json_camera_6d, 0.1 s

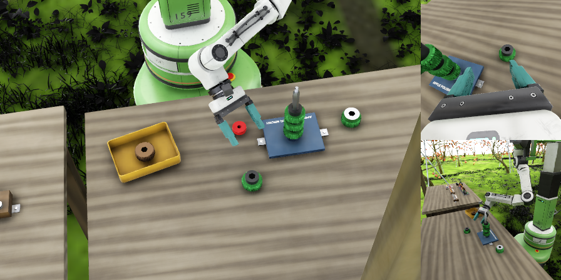R 100 -19 1734, 52 85 8, -81 52 -28, 80. Base. Camera 1522, -6 -56 -83
{"arm": {"position": [0.100, -0.019, 1.734], "rotation": [0.286, -0.078, -0.955, -0.808, 0.516, -0.284], "gripper": 0.080}, "base": [0.000, 0.000, 0.000]}

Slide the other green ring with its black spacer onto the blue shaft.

{"arm": {"position": [0.098, 0.027, 1.715], "rotation": [0.268, -0.073, -0.961, -0.833, 0.483, -0.269], "gripper": 0.080}, "base": [0.000, 0.000, 0.000]}
